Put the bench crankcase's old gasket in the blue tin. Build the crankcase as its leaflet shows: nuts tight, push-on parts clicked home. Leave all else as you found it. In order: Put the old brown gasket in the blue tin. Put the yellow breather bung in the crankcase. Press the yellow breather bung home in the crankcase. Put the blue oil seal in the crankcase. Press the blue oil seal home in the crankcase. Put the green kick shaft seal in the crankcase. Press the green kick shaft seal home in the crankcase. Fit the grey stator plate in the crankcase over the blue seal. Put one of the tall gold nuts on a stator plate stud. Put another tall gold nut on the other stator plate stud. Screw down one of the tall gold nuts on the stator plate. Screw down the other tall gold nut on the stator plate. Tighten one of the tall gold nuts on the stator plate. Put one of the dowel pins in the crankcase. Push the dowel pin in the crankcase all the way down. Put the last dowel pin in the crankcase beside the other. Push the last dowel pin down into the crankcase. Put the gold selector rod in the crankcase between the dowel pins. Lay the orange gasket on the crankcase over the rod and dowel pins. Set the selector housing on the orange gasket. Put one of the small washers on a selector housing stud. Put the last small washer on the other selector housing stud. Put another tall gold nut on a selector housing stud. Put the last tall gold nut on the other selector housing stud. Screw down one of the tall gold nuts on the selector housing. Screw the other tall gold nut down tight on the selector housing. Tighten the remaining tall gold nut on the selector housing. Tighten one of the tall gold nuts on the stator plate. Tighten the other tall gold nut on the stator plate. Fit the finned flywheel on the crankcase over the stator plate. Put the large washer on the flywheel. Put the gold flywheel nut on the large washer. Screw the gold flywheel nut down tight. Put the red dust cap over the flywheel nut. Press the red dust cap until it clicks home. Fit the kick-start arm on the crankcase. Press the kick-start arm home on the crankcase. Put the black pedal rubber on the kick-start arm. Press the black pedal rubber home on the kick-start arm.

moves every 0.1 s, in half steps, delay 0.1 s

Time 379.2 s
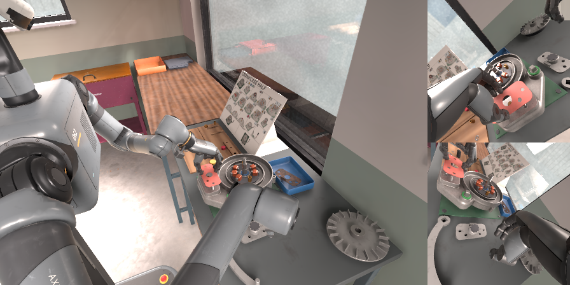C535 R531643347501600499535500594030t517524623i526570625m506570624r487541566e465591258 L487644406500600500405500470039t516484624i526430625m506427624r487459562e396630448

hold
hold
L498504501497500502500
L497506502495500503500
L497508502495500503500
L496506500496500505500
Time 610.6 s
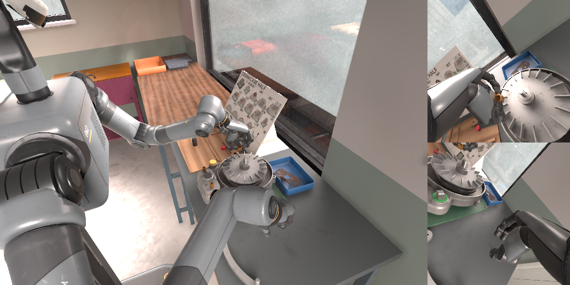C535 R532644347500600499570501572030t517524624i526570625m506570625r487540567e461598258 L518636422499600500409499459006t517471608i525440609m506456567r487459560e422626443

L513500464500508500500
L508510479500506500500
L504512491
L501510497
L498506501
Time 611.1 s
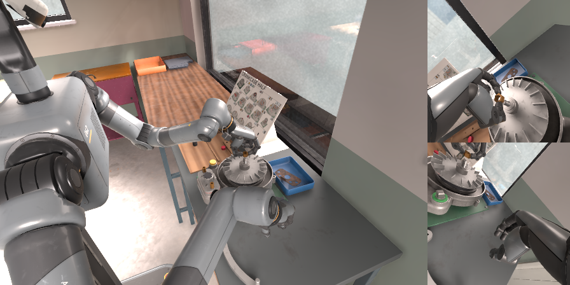C535 R532644347500600499570501572030t517524624i526570625m506570625r487540567e461598258 L521637415498600500406498465006t517471608i525440609m506456567r487459560e424626441

L498502501
hold
hold
L500502500
L498506501
L496510500
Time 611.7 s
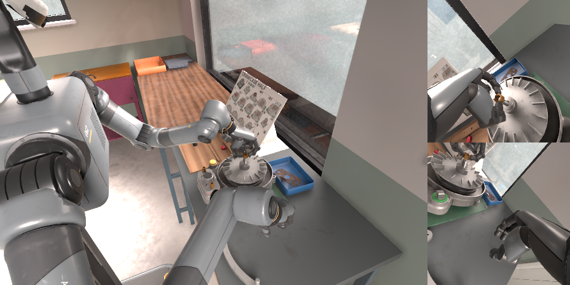C535 R532644347500600499570501572030t517524624i526570625m506570625r487540567e461598258 L521638415499600500406499465006t517471608i525440609m506456567r487459560e423626441

L496508500
L498506501501500497500
L500506500
L500508500
L500510500
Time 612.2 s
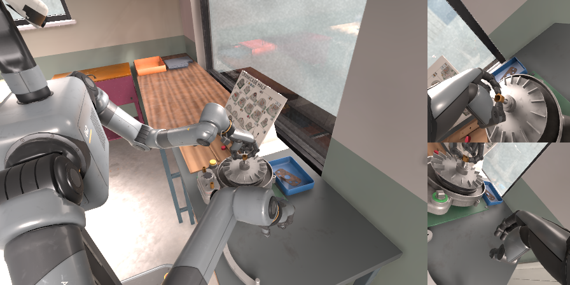C535 R532644347500600499570501572030t517524624i526570625m506570625r487540567e461598258 L520640415500600500406500465006t517471608i525440609m506456567r487459560e421627441

L500510500
L500510500
L500510500
L500510500
L500508500
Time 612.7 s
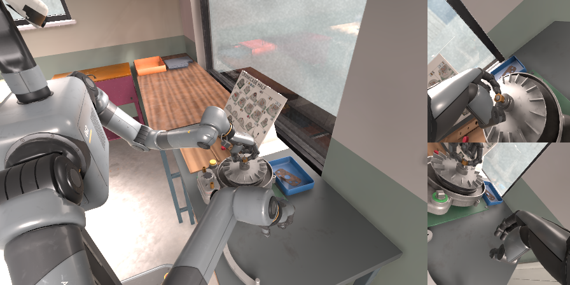C535 R532644347500600499570501572030t517524624i526570625m506570625r487540567e461598258 L520643415500600500406500465006t517471608i525440609m506456567r487459560e420628441

L498506501
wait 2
Lt502498499i500502499
Lt501499500i500501500
Lt500501500i500499500
Li500499500
Lt499502500i500498500
Lt499503500i500498500
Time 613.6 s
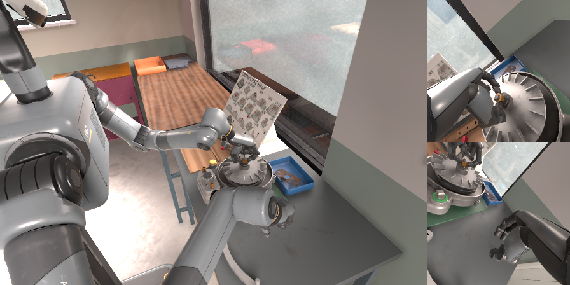C535 R532644347500600499570501572030t517524624i526570625m506570625r487540567e461598258 L520644415500600500406500465008t517472607i525439609m506456567r487459560e420628441

Lt500504500i500497500
Lt500502500i500496500m500500502r500500501
Lt500499500m500500505r500501504
Lt500498500m500500506r500501505
Lt501498500m500500505r500501505
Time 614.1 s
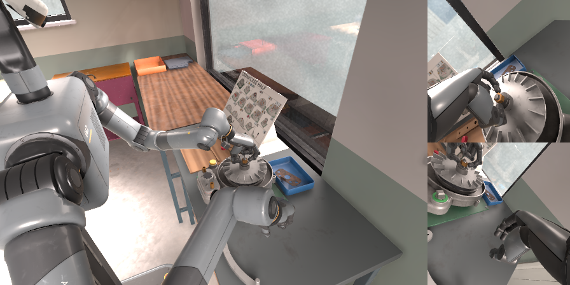C535 R532644347500600499570501572030t517524624i526570625m506570625r487540567e461598258 L520644415500600500406500465012t517474607i526434609m506456571r487459563e420628441

Lm500500503
L500498500m500500502r500500502
L500486500e508494505
L500474500e513492506
L500470500
